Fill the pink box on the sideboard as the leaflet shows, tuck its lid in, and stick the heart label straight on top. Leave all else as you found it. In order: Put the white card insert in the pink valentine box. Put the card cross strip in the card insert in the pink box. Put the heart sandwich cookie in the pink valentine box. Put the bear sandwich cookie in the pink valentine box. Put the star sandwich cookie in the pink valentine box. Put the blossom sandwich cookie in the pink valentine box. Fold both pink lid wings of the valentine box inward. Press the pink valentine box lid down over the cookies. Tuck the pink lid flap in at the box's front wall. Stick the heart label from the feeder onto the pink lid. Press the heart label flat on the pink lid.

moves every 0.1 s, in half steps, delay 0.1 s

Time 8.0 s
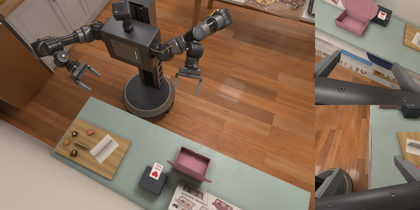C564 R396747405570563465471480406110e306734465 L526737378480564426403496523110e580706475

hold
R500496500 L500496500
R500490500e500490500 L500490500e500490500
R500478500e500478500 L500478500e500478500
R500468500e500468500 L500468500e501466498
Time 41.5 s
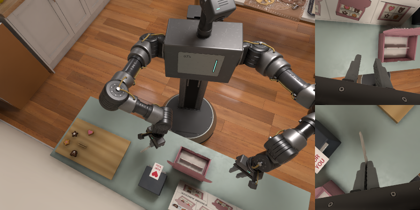C564 R483773317474595481444501583002e456672340 L576752276465593490423478560028e648679321

R616492489495462502500
R616492484494462504500
R612494478496462505500
R611494471495462506500
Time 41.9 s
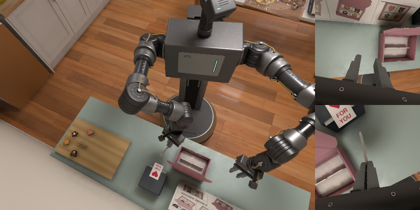C564 R507772314478593472424502564002e476672336 L576753276465593490423478560028e648679321

R607496460493466506500e595502501
R603502451494470504500e587508503
R585516447496482503500e571530500
R559532450e551550495
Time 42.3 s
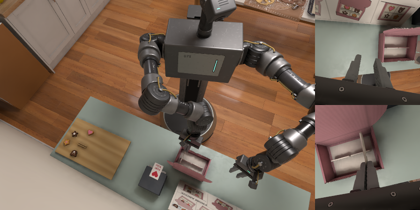C564 R529772306482592464411500545002e494675336 L576753276465593490423478560028e648679321

R529540463498498499500e529546494
R506540478
R496524494
R496508500
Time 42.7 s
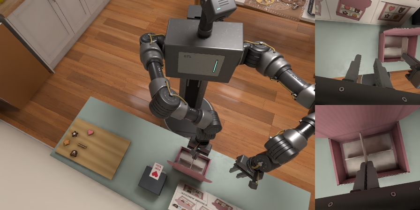C564 R534780299482591464410500544002e498682335 L576753276465593490423478560028e648679321

hold
hold
hold
R498506499
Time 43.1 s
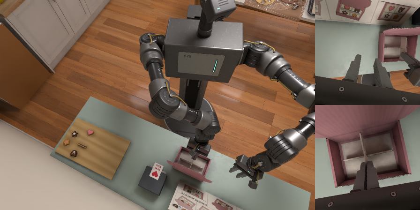C564 R534780299482591463410500544002e498682335 L576753276465593490423478560028e648679321

R498510499500502500500
R499518502
R499524502
R500528500
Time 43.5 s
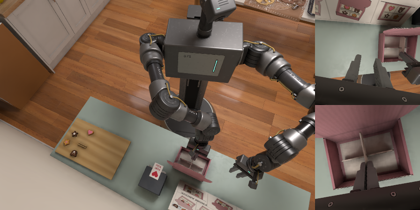C564 R534783299482591464411500545002e498684335 L576752276465593490423478560028e648679321

R500528500
R500526500
R500524500e497530496
R500520500e493528497
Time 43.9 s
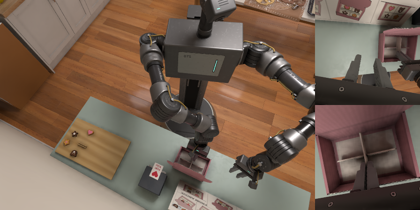C564 R534789299482591464411500545002e499690334 L576752276465593490423478560028e648679321

R500512500e495520497
R500506500e496514498
R499502502500500500514e498506499
R499500502
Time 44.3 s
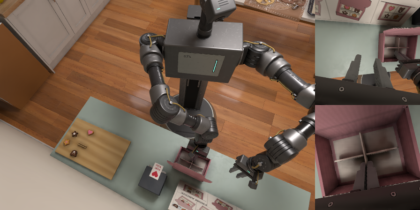C564 R534791299482591463411500545002e498693334 L576753276465593490423478560028e648679321

hold
hold
hold
hold
R500474500
